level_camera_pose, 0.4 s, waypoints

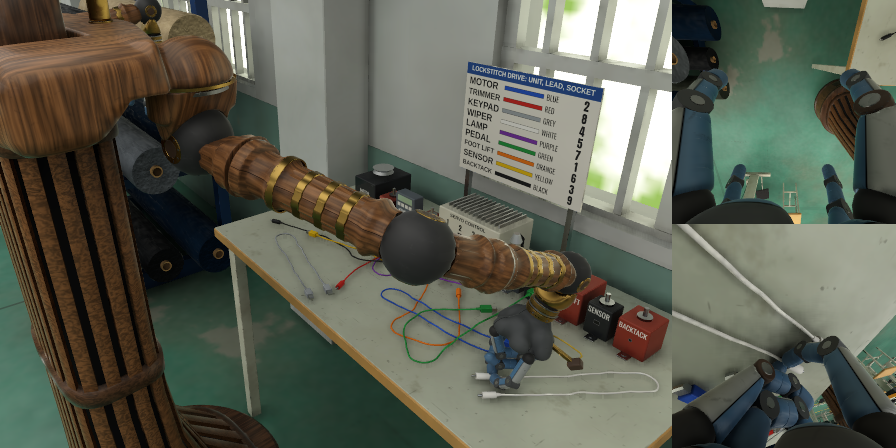R 313 836 922, -41 91 0, -91 -41 -1, 0, tips 0 33 125, 10 1 164, 0 -29 68, -9 1 164. L -581 477 1859, 0 100 0, 99 0 -14, 195, tips 0 110 179, 110 0 179, 0 -110 179, -110 0 179. Base. Camera 1640, -1 45 89, 100 2 0
R578709481459591500409459499000t500500500i500500500m500500500r500500500 L355619715500600500599500486195t500500500i500500500m500500500r500500500 B500500500

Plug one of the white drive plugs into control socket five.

R578706481458591499409458499000t500501498i486498488m501505486r513498489
